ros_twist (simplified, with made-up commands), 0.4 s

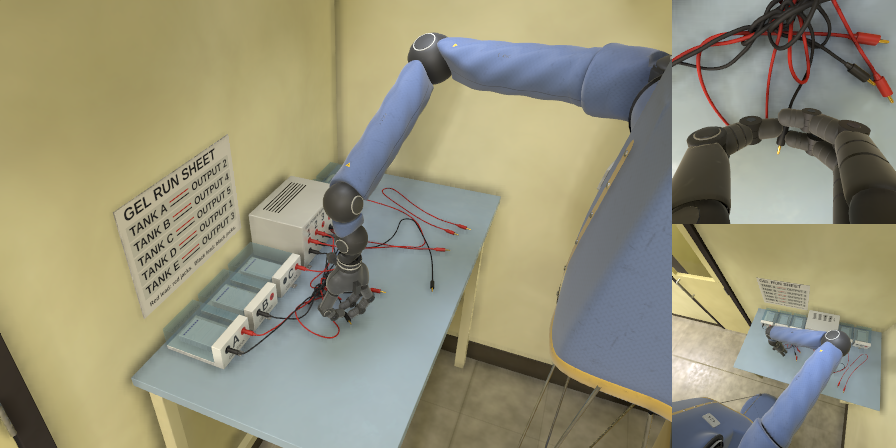R 670 -72 30, 12 -7 -99, -49 -87 0, 0, tips 0 -13 159, 15 2 158, -15 12 161. Base. Camera 136 843 1016, 43 -71 -55, -86 -51 -2

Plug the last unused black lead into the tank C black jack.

twist: {linear: {x: -0.054, y: -0.039, z: -0.031}, angular: {x: 0.11, y: 0.24, z: 0.53}}
gripper: {position: 0.000}
thumb: {thumb_x: 0.000, thumb_y: 0.003, thumb_z: -0.001}
index: {index_x: 0.000, index_y: -0.003, index_z: -0.002}
middle: {middle_x: 0.000, middle_y: -0.002, middle_z: -0.001}
cmd_vel: {linear: {x: 0.000, y: 0.000}, angular: {z: 0.000}}
